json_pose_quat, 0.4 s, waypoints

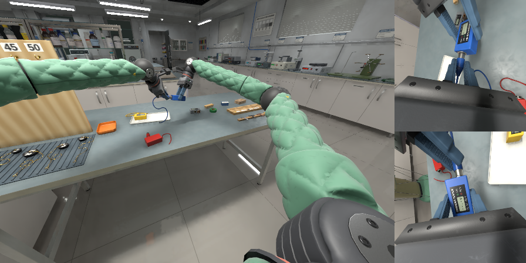R 870 -388 181, -13 56 -81, 98 -5 -20, 45. L 879 -315 199, 39 -56 -73, -80 18 -56, 18. Camera 140 -54 419, 72 -46 -52, -54 -84 0
{"right": {"position": [0.870, -0.388, 0.181], "rotation": [0.268, -0.710, -0.635, -0.145], "gripper": 0.045}, "left": {"position": [0.879, -0.315, 0.199], "rotation": [0.003, -0.524, 0.769, -0.365], "gripper": 0.018}}

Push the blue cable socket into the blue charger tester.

{"right": {"position": [0.870, -0.386, 0.182], "rotation": [0.268, -0.710, -0.635, -0.146], "gripper": 0.035}, "left": {"position": [0.878, -0.320, 0.198], "rotation": [0.002, -0.524, 0.769, -0.366], "gripper": 0.000}}
